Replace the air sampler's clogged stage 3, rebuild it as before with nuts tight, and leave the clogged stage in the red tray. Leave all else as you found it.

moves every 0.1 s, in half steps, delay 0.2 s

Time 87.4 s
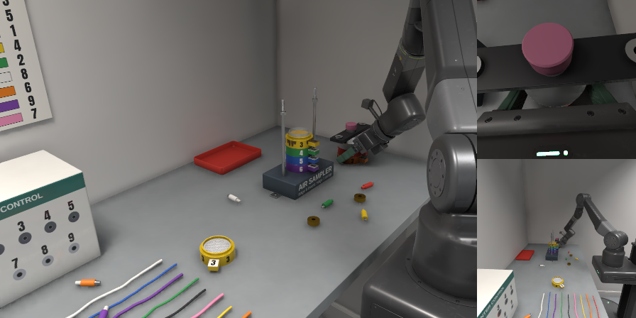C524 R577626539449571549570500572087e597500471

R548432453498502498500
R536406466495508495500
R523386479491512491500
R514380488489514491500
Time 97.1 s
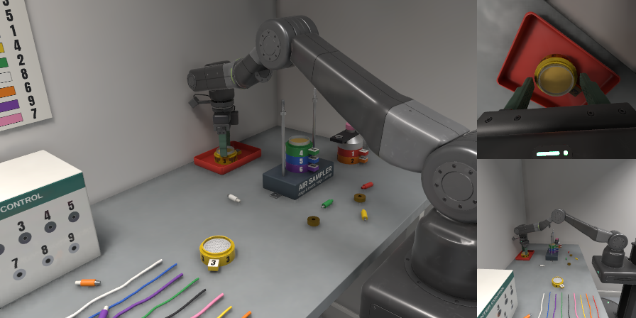C524 R484621546500600500509500600073e524530468

R502498498502500500497
hold
R500498496500500500497
hold
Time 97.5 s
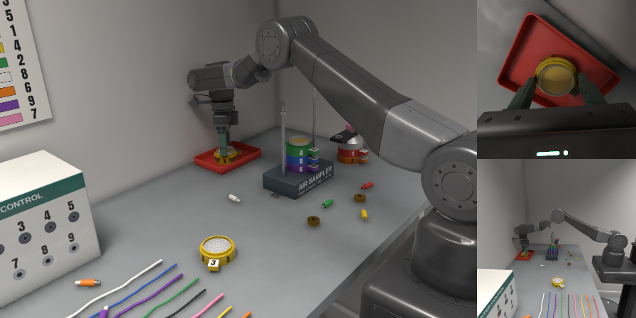C524 R485621546500600500509500600067e524530468

R500498498500500500497
hold
R500498498500500500497
hold
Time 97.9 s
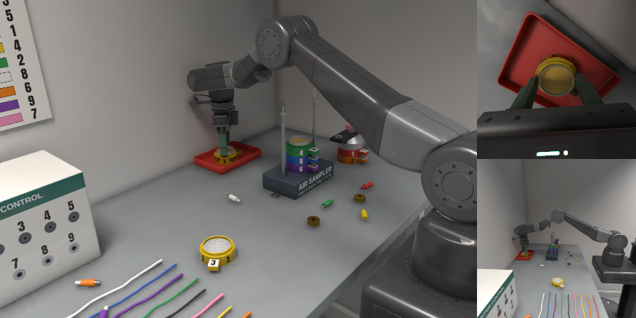C524 R484621546500600500509500600061e524530468

R502498498500500500497
R502498498
R500498498500500500497
hold
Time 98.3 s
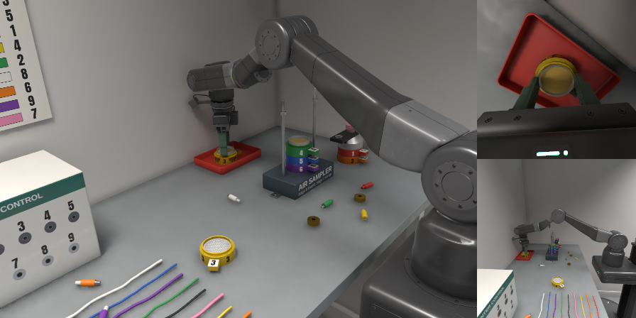C524 R485621546500600500509500600055e524530468

hold
hold
R502492498
R502480498
R500454496500504500500
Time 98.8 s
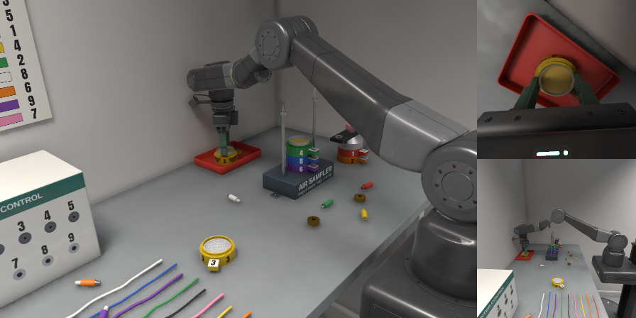C524 R484621546500600500509500600054e524530468

R501422494500508500500
R501404476500514500500
R500402448500520500500
R498424415500524500500
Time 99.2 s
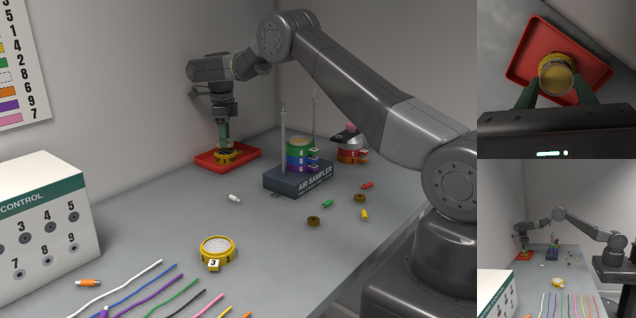C524 R485609545500600500513500599054e526522465

R499456391500526500500
R501484379500528500500
R499496375500528500500
R499498373500526500500
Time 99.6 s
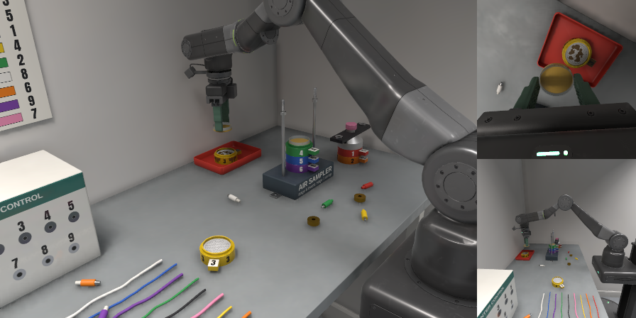C524 R484596526500600500531500595054e529501450

R499498373500526500500
R501498375498526500500
R501498375498526500500
R501498375498526500500
